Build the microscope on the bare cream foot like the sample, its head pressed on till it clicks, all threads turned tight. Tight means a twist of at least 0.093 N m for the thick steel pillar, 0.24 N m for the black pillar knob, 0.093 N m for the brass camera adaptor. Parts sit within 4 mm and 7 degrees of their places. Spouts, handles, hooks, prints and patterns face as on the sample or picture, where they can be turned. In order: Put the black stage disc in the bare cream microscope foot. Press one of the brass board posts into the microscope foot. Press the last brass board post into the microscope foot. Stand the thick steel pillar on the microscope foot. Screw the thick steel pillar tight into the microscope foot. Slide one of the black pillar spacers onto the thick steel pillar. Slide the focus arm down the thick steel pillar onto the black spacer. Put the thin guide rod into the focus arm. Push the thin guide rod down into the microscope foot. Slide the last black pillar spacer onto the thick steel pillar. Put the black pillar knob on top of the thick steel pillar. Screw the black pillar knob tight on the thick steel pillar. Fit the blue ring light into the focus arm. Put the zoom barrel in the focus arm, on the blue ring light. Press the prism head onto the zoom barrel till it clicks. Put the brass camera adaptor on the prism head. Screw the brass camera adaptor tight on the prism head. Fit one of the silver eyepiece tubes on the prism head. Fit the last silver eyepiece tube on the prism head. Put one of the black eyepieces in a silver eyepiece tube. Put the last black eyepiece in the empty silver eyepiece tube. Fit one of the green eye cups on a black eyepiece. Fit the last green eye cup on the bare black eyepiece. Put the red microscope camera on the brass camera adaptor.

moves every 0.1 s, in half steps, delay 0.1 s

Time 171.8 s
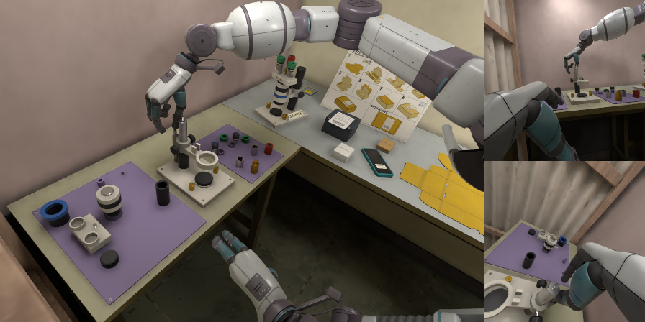C541 R461616420502600500421502439009t521537654i524579655m509554593e586542465 L521651339494573568578545457119t521514652i530370654m506370654e624658216

R502472499t500501499
R500484500
hold
hold
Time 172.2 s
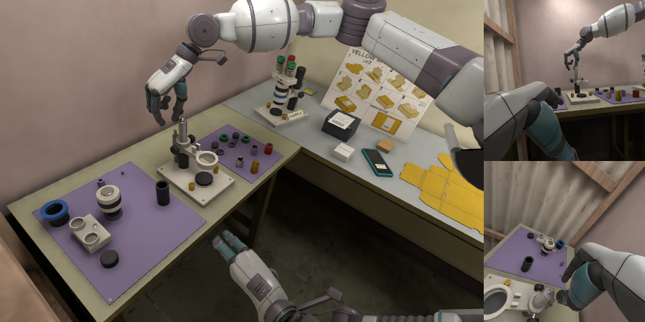C541 R461612420501600500421501439008t522538653i524579655m509554593e587541465 L521651339494573568578545457119t521514652i530370654m506370654e624658216

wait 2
R500500500t500498501i500502501m500500501
Rt499488503i500515503m499501511
Rt499470503i502531503m498518542
Rt500461500i506540499m497552557
